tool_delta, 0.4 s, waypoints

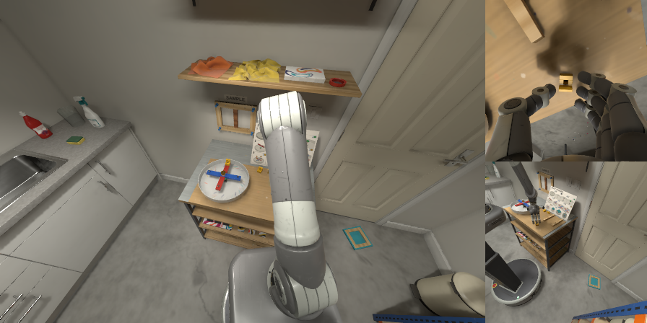R 221 849 439, 0 100 0, 70 0 -71, 38, tips 0 -32 176, 30 29 178, 0 30 178, -30 29 178. Base. Camera 1759, 0 74 67, 100 0 0

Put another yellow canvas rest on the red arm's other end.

R500499537499501500499t500500500i500500500m500500500r500500500 B500500500
